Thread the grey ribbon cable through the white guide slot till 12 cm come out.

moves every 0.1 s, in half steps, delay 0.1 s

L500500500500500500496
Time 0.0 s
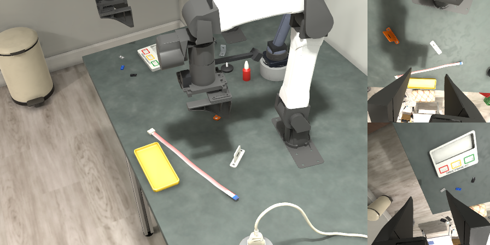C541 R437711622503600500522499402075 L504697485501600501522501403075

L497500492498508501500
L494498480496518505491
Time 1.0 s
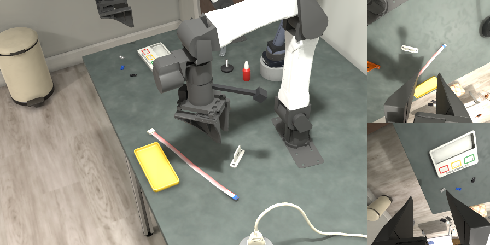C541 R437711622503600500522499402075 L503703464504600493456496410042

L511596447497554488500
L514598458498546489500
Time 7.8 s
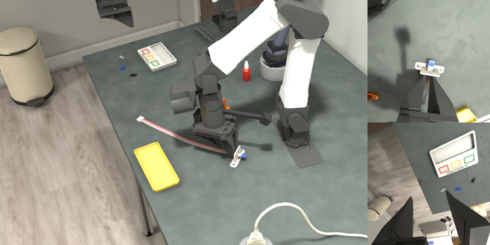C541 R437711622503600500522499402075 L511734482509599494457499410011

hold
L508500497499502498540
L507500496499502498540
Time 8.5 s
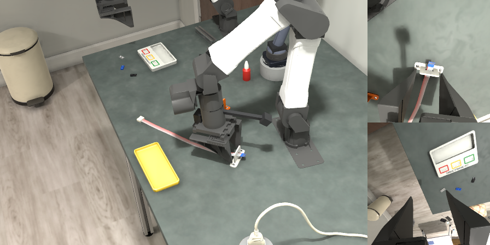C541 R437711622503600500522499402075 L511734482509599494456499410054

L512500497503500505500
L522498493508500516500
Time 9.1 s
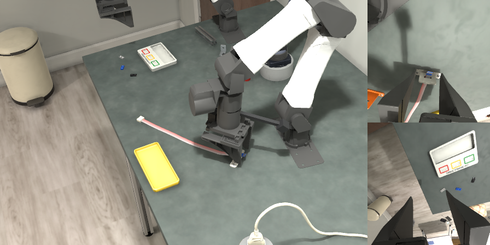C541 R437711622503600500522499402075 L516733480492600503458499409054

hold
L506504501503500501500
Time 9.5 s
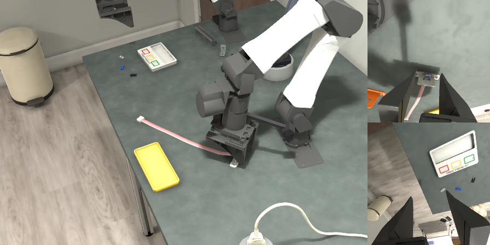C541 R437711622503600500522499402075 L517733479490599504458499409054

L502502503502502499492
L503506505502500499500
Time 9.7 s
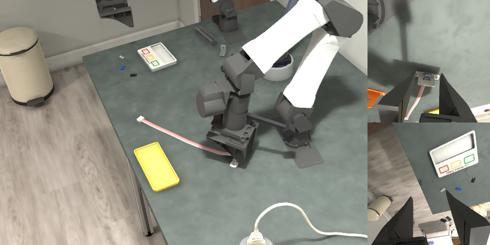C541 R437711622503600500522499402075 L517733479490599504457499409054

L504508507502500499460
hold
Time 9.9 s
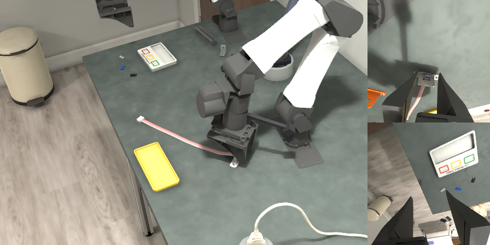C541 R437711622503600500522499402075 L517733479490599504458499409035

hold
hold
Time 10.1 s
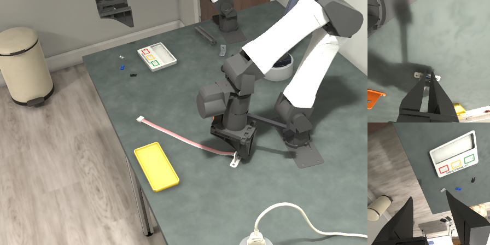C541 R437711622503600500522499402075 L517734479490599504457500410012

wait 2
L516500499
L534496495503500498500
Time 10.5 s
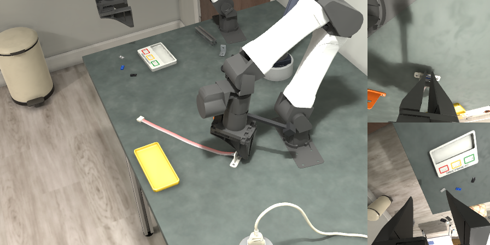C541 R437711622503600500522499402075 L518734479490599504457500409012

L557498485501500494500
L572504475499500491500
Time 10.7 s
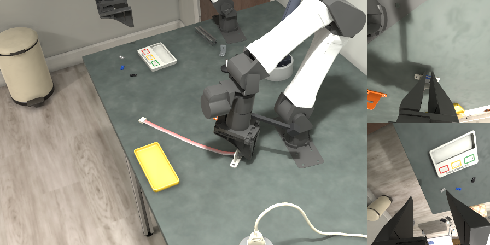C541 R437711622503600500522499402075 L521733478490599504458500409012

L579510471498502489500
L579512471500502488500
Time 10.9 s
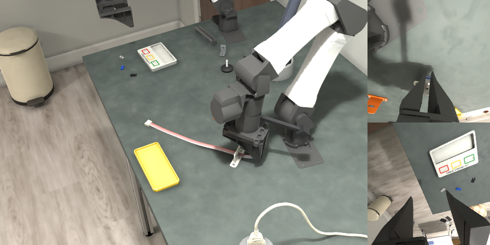C541 R437711622503600500522499402075 L527733475491600503458499409012

L571514474501502490500
L560514478
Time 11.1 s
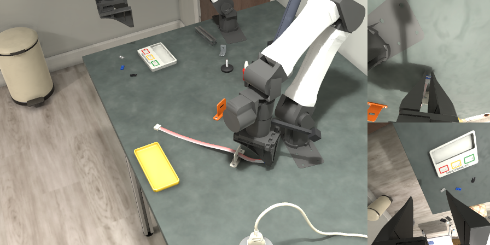C541 R437711622503600500522499402075 L534734472495600503457500410012

L545510488502502496500
L533508493
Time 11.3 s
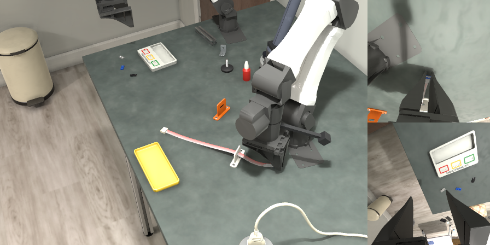C541 R437711622503600500522499402075 L538735470495600503457501410012

hold
hold
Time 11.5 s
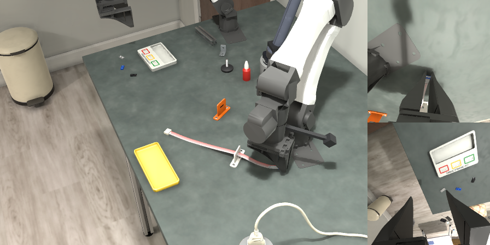C541 R437711622503600500522499402075 L541736469496600503457501410012

L508504505
hold
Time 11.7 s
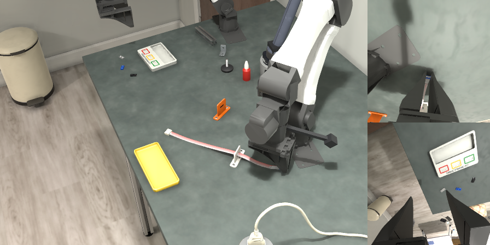C541 R437711622503600500522499402075 L541736468496600503457501410012

hold
hold
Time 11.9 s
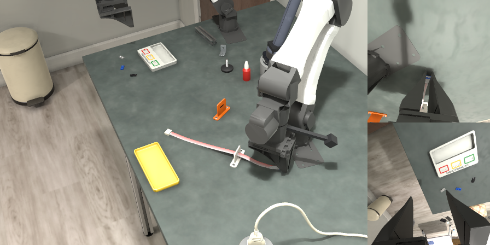C541 R437711622503600500522499402075 L541736468496600503457501410012

L508504505502500499515
hold
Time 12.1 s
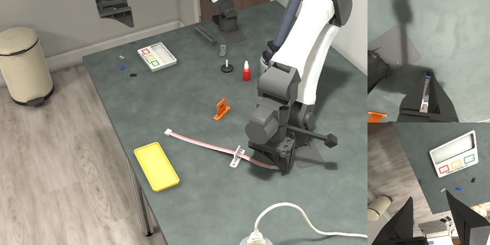C541 R437711622503600500522499402075 L541736468496600503457501410012

hold
hold
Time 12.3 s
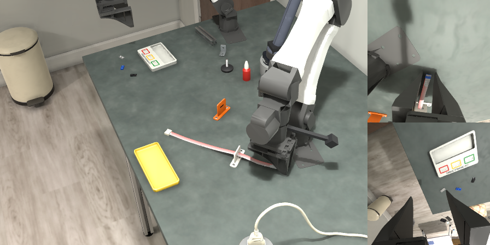C541 R437711622503600500522499402075 L541736468496600503457501410027

L504500507502500496509
L504482507
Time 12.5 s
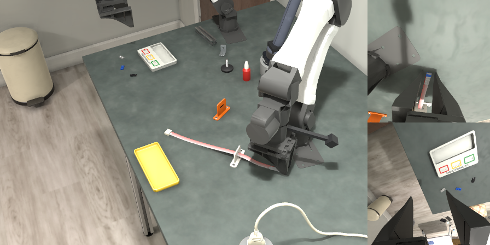C541 R437711622503600500522499402075 L541736468496600503457501410035

L504460507501500494515
L499432506497500492500
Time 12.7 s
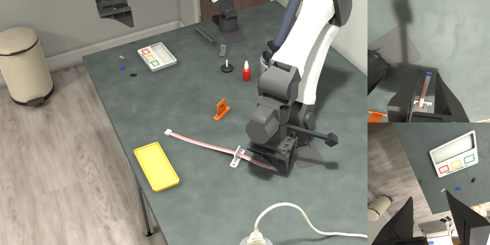C541 R437711622503600500522499402075 L541734468496600503457500410046

L499416513497500488500
L492418510494500487500
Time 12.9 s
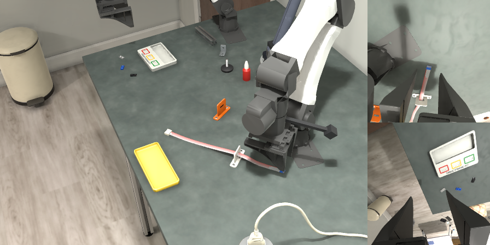C541 R437711622503600500522499402075 L541727469499600502456501410050

L490430506492500491500
L494456506
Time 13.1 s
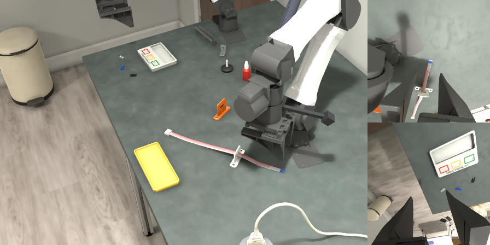C541 R437711622503600500522499402075 L539720470502600500456501410050

L498480501498500497500
hold
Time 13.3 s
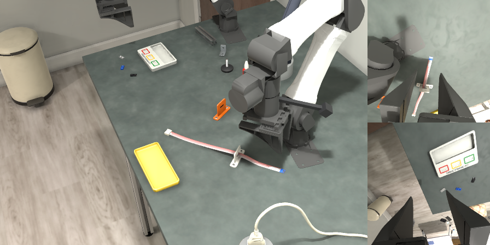C541 R437711622503600500522499402075 L539717471503600499456501410050

hold
hold
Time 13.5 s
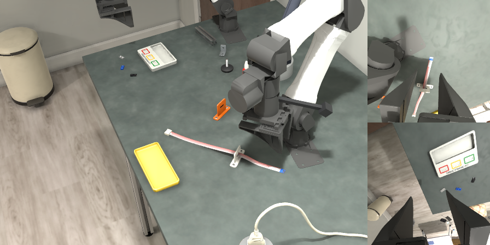C541 R437711622503600500522499402075 L539717471504600499456501410050

hold
hold
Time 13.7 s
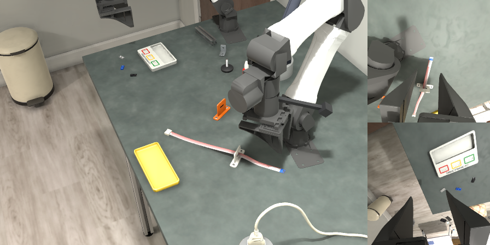C541 R437711622503600500522499402075 L539717471504600499456501410050

hold
hold
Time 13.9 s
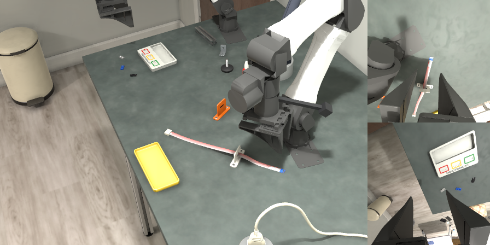C541 R437711622503600500522499402075 L539717471504600499456501410050

hold
hold
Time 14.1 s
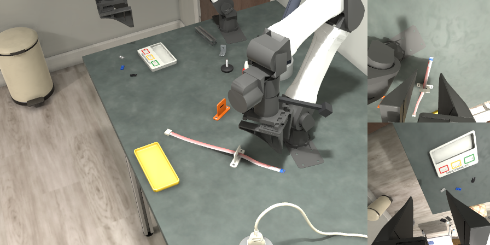C541 R437711622503600500522499402075 L539717471504600499456501410050

hold
hold
hold
hold
hold
hold
L501494497
done
